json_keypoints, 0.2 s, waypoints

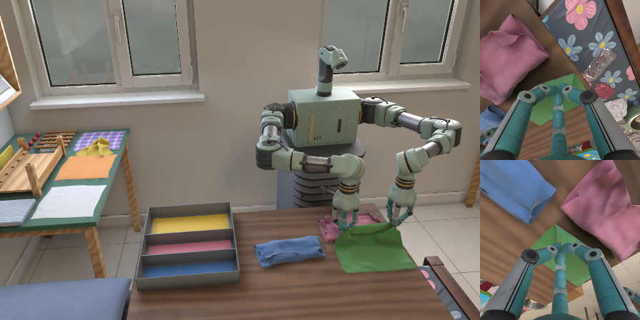R 547 -74 100, 0 0 -100, -20 98 0, 0, tips 0 -5 147, 8 8 147, -4 3 145. L 545 124 99, 0 -1 -100, 19 98 -1, 2, tips 0 5 148, 4 -11 147, -7 -7 148. Base. Camera 1638 -565 973, -88 11 -47, 13 99 -2
{"right": {"points": [547.2, -74.0, 219.8, 549.1, -83.6, 99.8, 545.2, -64.0, 99.8], "thumb": [0.0, -5.1, 147.2], "index": [7.7, 7.7, 146.5], "middle": [-4.5, 3.0, 144.5]}, "left": {"points": [545.8, 125.1, 219.1, 547.4, 135.2, 99.0, 543.2, 113.4, 99.1], "thumb": [0.0, 5.0, 147.8], "index": [4.3, -11.1, 146.8], "middle": [-7.3, -7.4, 147.7]}, "base": [0.0, 0.0, 0.000]}

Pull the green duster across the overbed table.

{"right": {"points": [559.5, -76.3, 217.4, 567.8, -99.4, 97.4, 550.9, -52.8, 97.5], "thumb": [0.0, 20.4, 129.6], "index": [-21.1, -12.0, 121.8], "middle": [20.0, -11.9, 123.4]}, "left": {"points": [558.0, 124.2, 217.6, 562.0, 135.9, 97.6, 554.0, 112.5, 97.6], "thumb": [0.0, -10.2, 139.3], "index": [-9.1, 5.2, 135.9], "middle": [9.2, 4.9, 135.9]}}
